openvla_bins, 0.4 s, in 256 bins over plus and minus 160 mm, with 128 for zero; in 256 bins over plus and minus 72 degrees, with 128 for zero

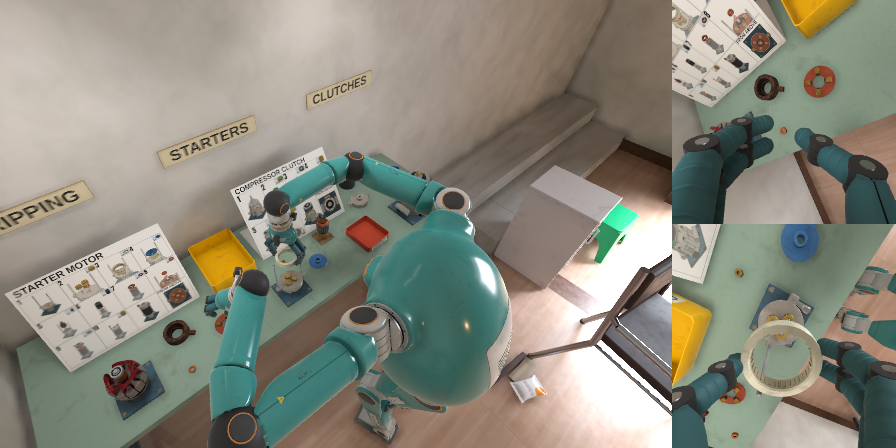R -159 103 1115, 2 68 73, 94 23 -24, 64, tips 0 -44 145, 12 37 147, -12 37 146. L -311 235 937, -54 42 73, 84 26 47, 19, tips 0 19 145, 12 -17 146, -12 -17 146. Base. Camera 1087, 0 -68 -73

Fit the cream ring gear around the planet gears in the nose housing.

127 174 178 128 128 128 98 128 128 128 128 128 128 128 128 128 128 128 128 128 128 128 38 128 128 128 128 128 128 128 128 128 128 128 128
